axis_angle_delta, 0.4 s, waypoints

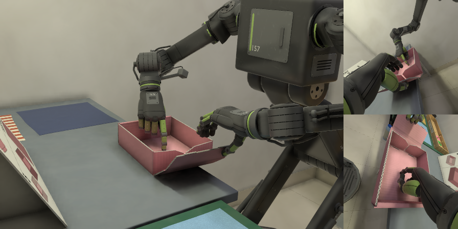R 425 -91 20, -6 -11 -99, 40 91 -13, 0, tips 33 78 95, 29 107 122, 5 41 64, -10 37 58, -22 37 55. L 404 162 93, 4 -53 -84, -7 84 -54, 46, tips 15 -16 124, 21 -77 125, 4 -77 125, -12 -78 121, -27 -80 110. Base. Camera 981 828 438, -53 -79 -31, -84 54 3

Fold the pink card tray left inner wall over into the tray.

right position: -0.4 -0.3 -0.8; rotation: -0.92 0.40 0.02 2.6; gripper: 0.0; thumb: 0.0 0.0 0.0; index: 0.0 -0.8 0.2; middle: 0.0 -0.1 0.1; ring: 0.0 0.0 0.0; little: 0.0 0.0 0.0
left position: 0.1 -0.8 0.5; rotation: 0.96 0.28 -0.03 0.6; gripper: 4.3; thumb: -0.1 -0.3 0.0; index: 0.0 0.0 0.0; middle: 0.0 0.0 0.0; ring: 0.0 0.0 0.0
base: 0.0 0.0 0.0
